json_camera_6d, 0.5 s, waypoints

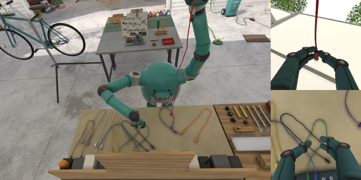R 29 287 1151, 16 48 86, 99 -7 -14, 21, tips 0 -20 146, 12 18 147, -12 19 147. L 212 -345 496, -37 25 -89, 92 21 -32, 5, tips 0 13 145, 12 -7 146, -12 -10 147. Base. Camera 2038, -10 -67 -74
{"right": {"position": [0.029, 0.287, 1.151], "rotation": [0.009, -0.873, 0.487, 0.987, -0.070, -0.144], "gripper": 0.021, "thumb": [0.000, -0.020, 0.146], "index": [0.012, 0.018, 0.147], "middle": [-0.012, 0.019, 0.147]}, "left": {"position": [0.212, -0.345, 0.496], "rotation": [-0.110, 0.943, 0.313, 0.923, 0.214, -0.319], "gripper": 0.005, "thumb": [0.000, 0.013, 0.145], "index": [0.012, -0.007, 0.146], "middle": [-0.012, -0.010, 0.147]}, "base": [0.000, 0.000, 0.000]}

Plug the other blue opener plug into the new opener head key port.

{"right": {"position": [0.029, 0.287, 1.151], "rotation": [0.009, -0.873, 0.487, 0.987, -0.070, -0.144], "gripper": 0.022, "thumb": [0.000, -0.020, 0.146], "index": [0.012, 0.018, 0.147], "middle": [-0.012, 0.019, 0.146]}, "left": {"position": [0.212, -0.345, 0.496], "rotation": [-0.109, 0.943, 0.314, 0.923, 0.213, -0.320], "gripper": 0.000, "thumb": [0.000, -0.007, 0.135], "index": [0.012, 0.006, 0.139], "middle": [-0.012, 0.007, 0.139]}, "base": [0.000, 0.000, 0.000]}
